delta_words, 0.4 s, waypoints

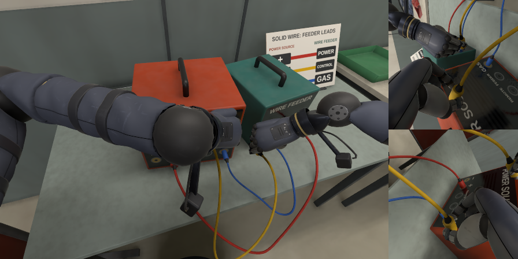R 185 448 314, -8 93 37, -96 2 -27, 8, tips 16 30 124, 16 60 126, 6 45 63, -10 43 56, -22 42 51. L 37 337 283, -26 68 68, -97 -20 -17, 6, tips 16 -33 124, 15 -63 125, 7 -45 63, -10 -43 56, -22 -41 51. Base. Head -6 49. Camera 605, 0 75 66, 100 0 0

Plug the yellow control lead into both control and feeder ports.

R right 99 down 35 away 59 tipaway 19 ccw 10 tipright 6 close 8t502523492i504476490m500500500r500500499l501499500 L right 24 down 104 away 8 tipnear 2 tipright 3 close 6t502479492i504522492m500500500r500500500l501501500 B500500500
